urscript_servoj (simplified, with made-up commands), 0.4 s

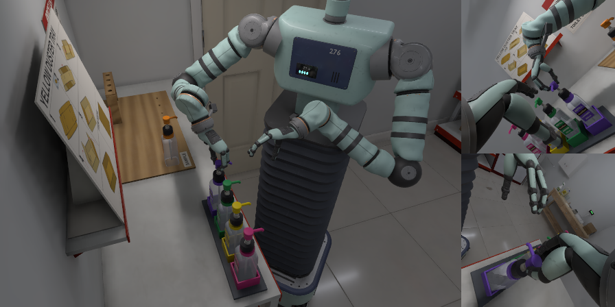R joints 28 45 -22 114 102 -95 4, 407 -169 210, 2 0 -100, 33 94 1, 14, tips 14 25 104, 17 53 106, 3 50 105. L joints 33 23 -69 133 8 -89 81, 323 -65 227, 47 -29 -83, -67 49 -55, 81, tips 13 10 103, 18 -89 104, 4 -90 105. Torso joints 400. Base. Camera 1042 192 879, -68 -34 -65, -46 89 1
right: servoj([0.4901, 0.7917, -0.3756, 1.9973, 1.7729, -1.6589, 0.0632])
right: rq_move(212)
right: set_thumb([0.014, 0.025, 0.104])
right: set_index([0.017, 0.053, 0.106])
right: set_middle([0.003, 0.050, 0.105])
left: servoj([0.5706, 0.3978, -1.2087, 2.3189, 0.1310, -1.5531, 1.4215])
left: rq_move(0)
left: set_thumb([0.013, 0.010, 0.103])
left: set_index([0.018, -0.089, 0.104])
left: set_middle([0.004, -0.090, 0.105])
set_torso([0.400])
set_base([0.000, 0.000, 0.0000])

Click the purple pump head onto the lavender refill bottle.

right: servoj([0.4912, 0.7929, -0.3760, 1.9981, 1.7728, -1.6599, 0.0661])
right: rq_move(255)
right: set_thumb([0.014, 0.044, 0.097])
right: set_index([0.017, 0.038, 0.100])
right: set_middle([0.004, 0.045, 0.102])
left: set_index([0.017, -0.088, 0.105])
left: set_middle([0.004, -0.089, 0.105])
set_base([0.000, 0.000, -0.0001])
